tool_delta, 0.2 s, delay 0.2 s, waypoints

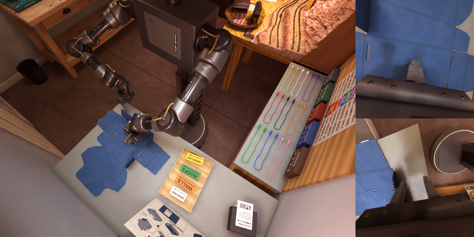R -360 1038 668, -1 98 -18, 62 14 77, 44. L -332 1071 426, -42 90 -13, -69 -22 68, 0. Base. Camera 1088, -2 88 48, 100 3 0

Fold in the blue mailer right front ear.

R500498502500500500500 L497498508500499500500 B500500500
